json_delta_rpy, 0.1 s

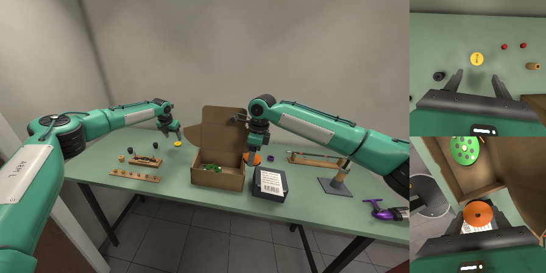R 645 -66 149, 0 0 -100, 98 -22 0, 67. L 828 333 86, 33 -7 -94, -19 -98 1, 70. Base. Camera 136 30 531, 84 16 -51, 19 -98 1

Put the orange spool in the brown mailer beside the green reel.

{"right": {"position": {"x": 3.0, "y": 18.4, "z": -3.0}, "rotation": {"roll": 0.2, "pitch": -0.1, "yaw": 3.1}, "grip": 0.56}, "left": {"position": {"x": 6.8, "y": -0.2, "z": -1.2}, "rotation": {"roll": 0.0, "pitch": -0.1, "yaw": -0.4}}, "base": {"forward": -0.6, "left": 0.7, "turn_left": -0.1}}
